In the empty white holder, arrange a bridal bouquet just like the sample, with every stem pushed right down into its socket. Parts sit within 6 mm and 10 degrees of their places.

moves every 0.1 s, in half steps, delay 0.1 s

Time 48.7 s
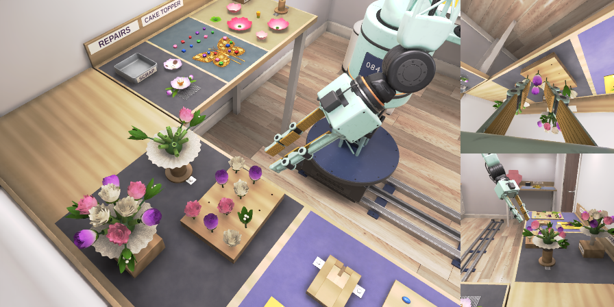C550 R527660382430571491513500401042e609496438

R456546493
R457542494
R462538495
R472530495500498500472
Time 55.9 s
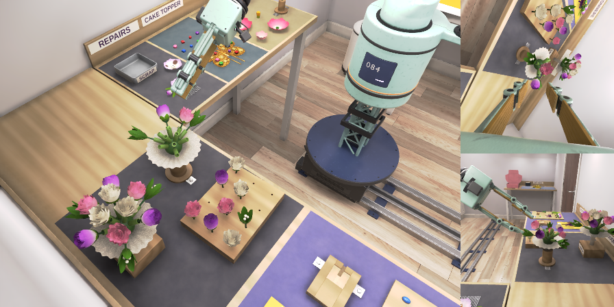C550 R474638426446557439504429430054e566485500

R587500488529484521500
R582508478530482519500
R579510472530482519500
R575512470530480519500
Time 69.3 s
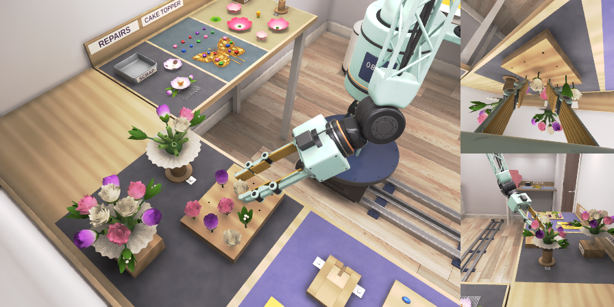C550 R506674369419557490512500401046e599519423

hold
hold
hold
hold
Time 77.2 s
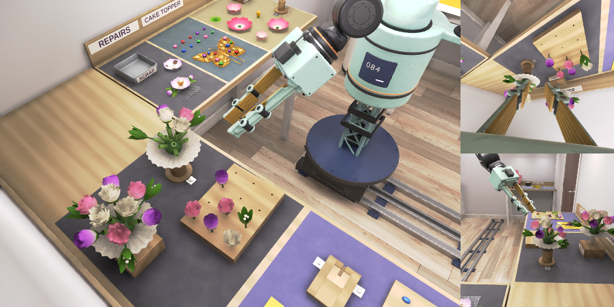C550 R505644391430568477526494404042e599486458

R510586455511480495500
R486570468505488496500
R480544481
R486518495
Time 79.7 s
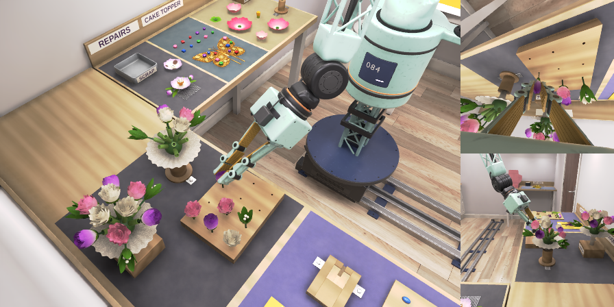C550 R494672378434570473538500407018e582508443

R500478500
R500450500
R502428501500500503500
R508420503503500517500
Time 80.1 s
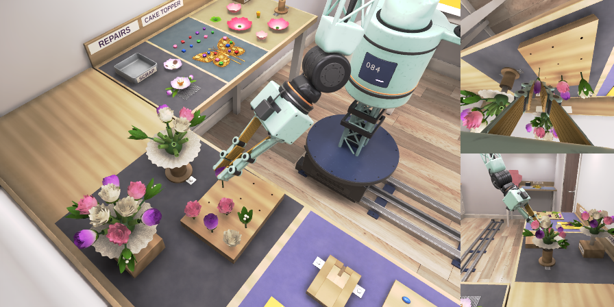C550 R494664378434570473538500408018e586502447

R513428506505500531500
R514444508507502542500
R513452509508502545500
R512460511508502545500
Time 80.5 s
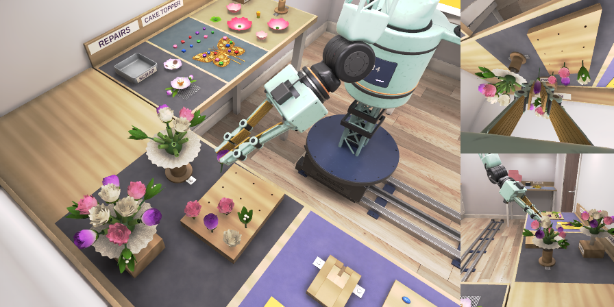C550 R497649380418551475537515408018e594499445

R508464513508502545500
R504468515506502546500
R500472517505502545500
R497478522505502545500
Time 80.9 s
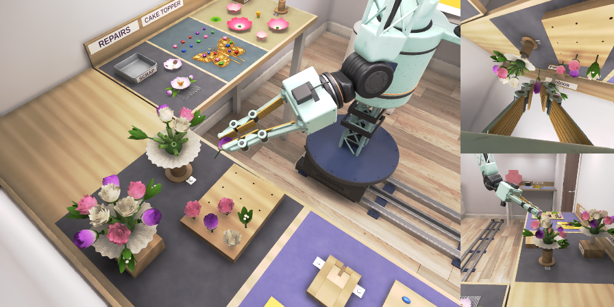C550 R497643383408530476532527409018e595506436

R491482526505504545500
R483492527504504547500
R476502530504506547500
R469518527502506538500
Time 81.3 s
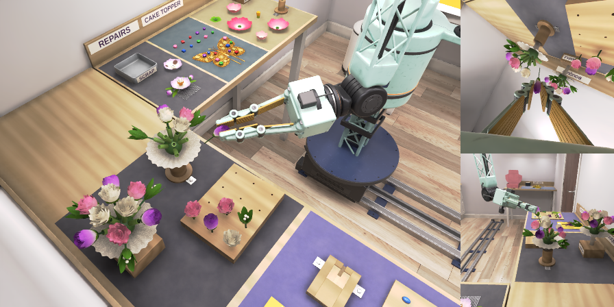C550 R494641390402501479520539410018e589521426

R464526523500506527500
R470524515
R481516506
R494508501
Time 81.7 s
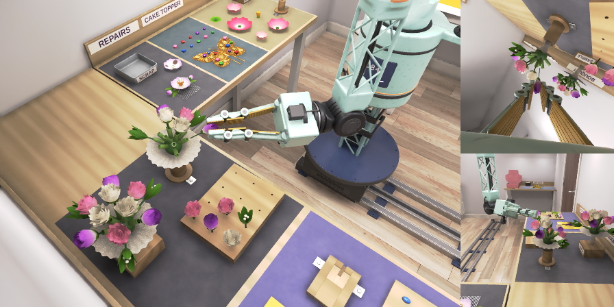C550 R488645392402492481514540409018e580535422

hold
R500500500500500500500
hold
hold
R497502500500502500500
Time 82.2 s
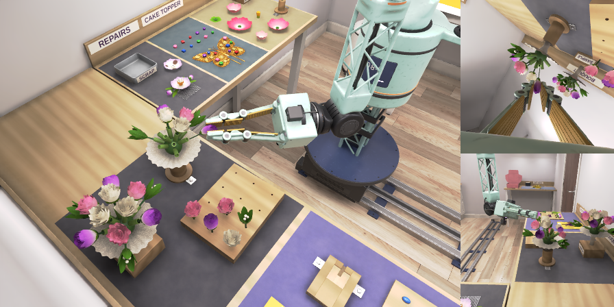C550 R488645392402492481514540409018e580535422

R492504501501504498500
R486510502
R479516505
R475520504
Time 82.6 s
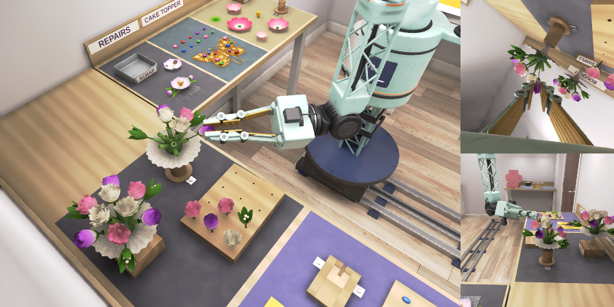C550 R485647392402493483513540409018e579536422

R475520504
R482516504
R488512504
hold
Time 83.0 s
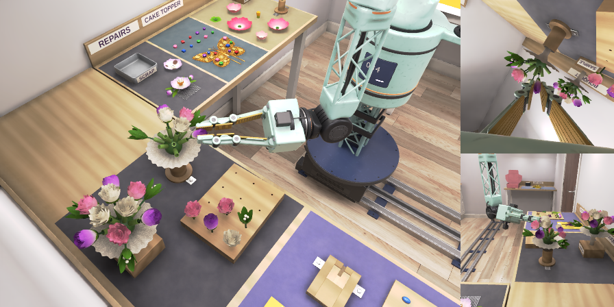C550 R481650393402493483513540409018e575540422

R497502500500500500500
hold
hold
R500500500500500500529
hold
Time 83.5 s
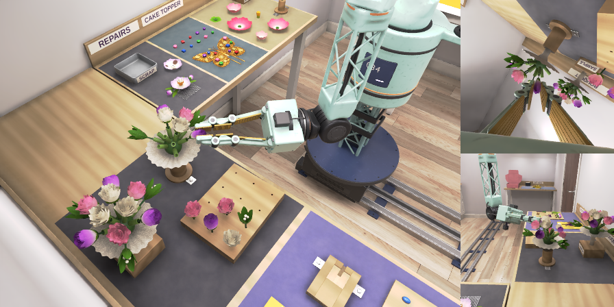C550 R481650393402492483513540409018e575540422

hold
hold
hold
hold
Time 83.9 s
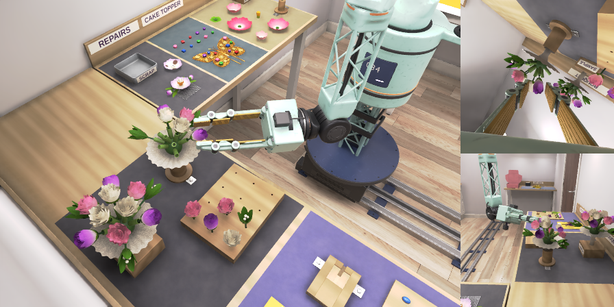C550 R481650393402492483513540409047e575540422

hold
hold
R515502503
R535502506
R570502505505498496500
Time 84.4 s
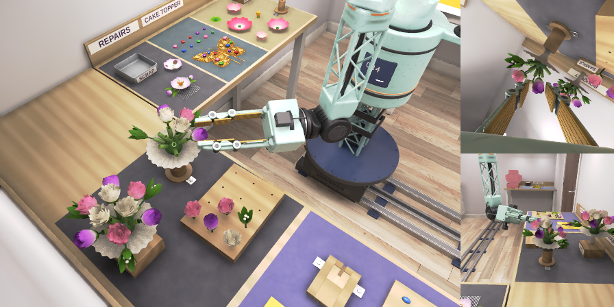C550 R486651394402493482513540410047e576540421

R592498502507500493497
R603486483507506483500
R598478459507516473497
R588472442502520467497
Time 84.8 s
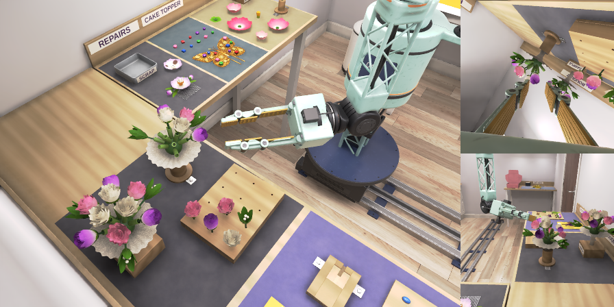C550 R504649391401504484516543411044e594529418

R578476432495522462500
R563482429489518460500
R555484429487514459500
R546490432485510460500
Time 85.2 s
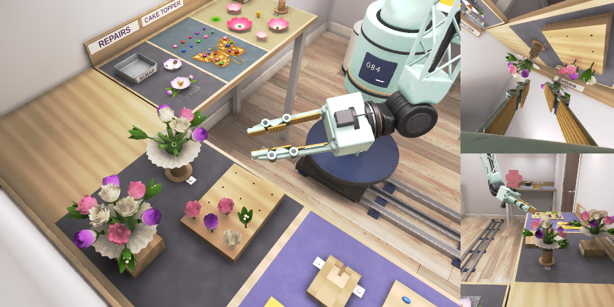C550 R517645377404527496513535407044e614512421

R540496433482508460500
R535502434480506459500
R528508436479504461500
R521514436479502461500
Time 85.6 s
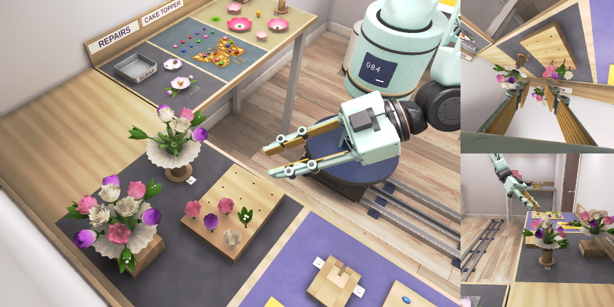C550 R525645363414551497514518403044e619503427

R511528437479502461500
R490546441480502466500
R473560449483502473500
R466556466490502483500
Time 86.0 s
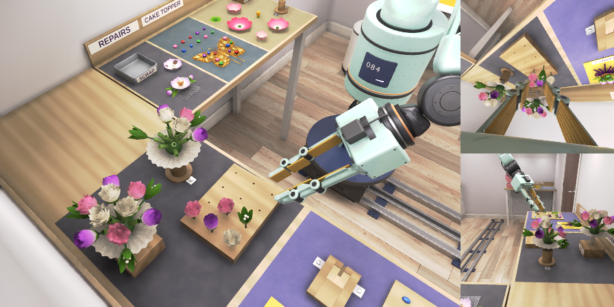C550 R525653351427568493513503401044e614505427

R468538487
R481518499
hold
hold
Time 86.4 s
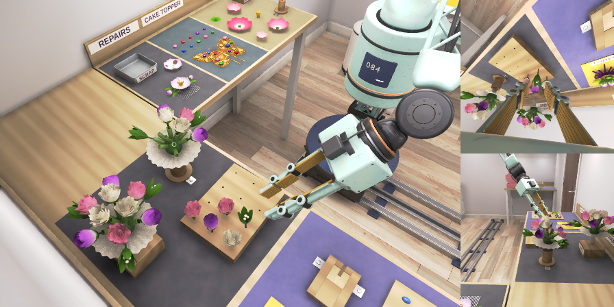C550 R521659349430571492512501401044e610509426

R498500503
hold
hold
hold
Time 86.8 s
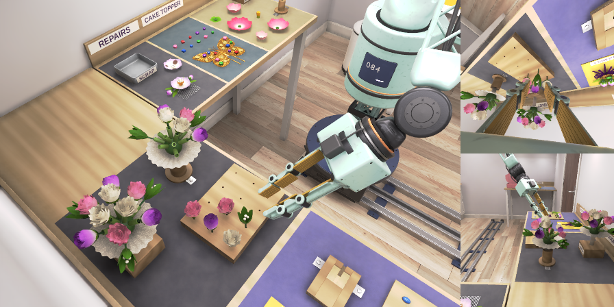C550 R521658349430570491513500401044e610508426

R499502502
hold
R499500502
hold
hold
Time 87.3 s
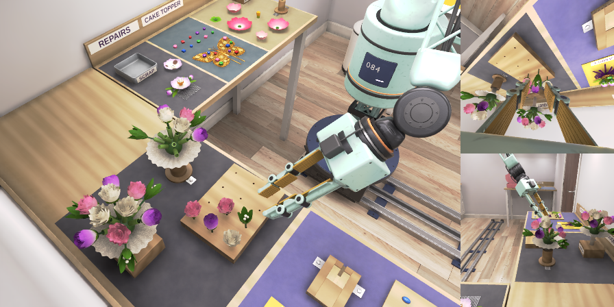C550 R520659349429570491513500401044e610508426

R484516498
R469532495
R457546494
R457542494
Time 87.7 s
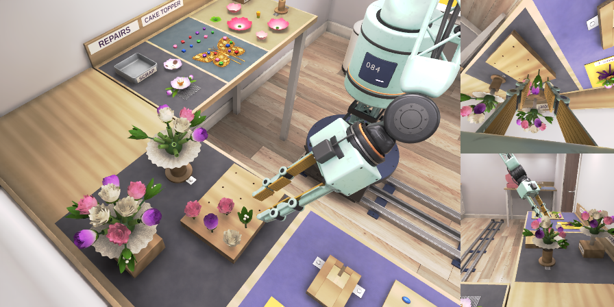C550 R515664349430571492512501401044e606513424

R462536495
R469530495498498499472
R482518497
R491510499
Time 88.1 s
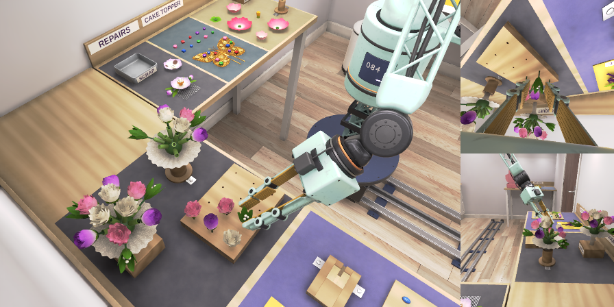C550 R509670348430571491513500401034e601518422

R496506499499500502500
hold
hold
hold
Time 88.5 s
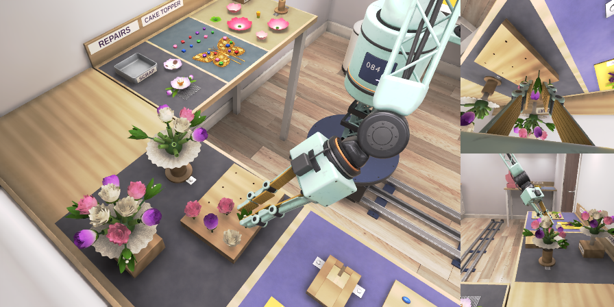C550 R508670348430570491513500401023e600519421

hold
hold
hold
hold
R502494501
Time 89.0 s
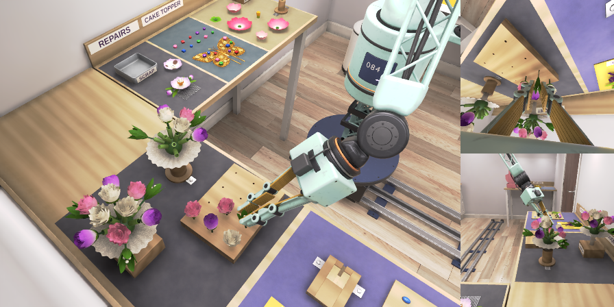C550 R508671348430570491513500401019e600519421

R502482501
R500454503
R499428502502498501500
R493414500509492504500
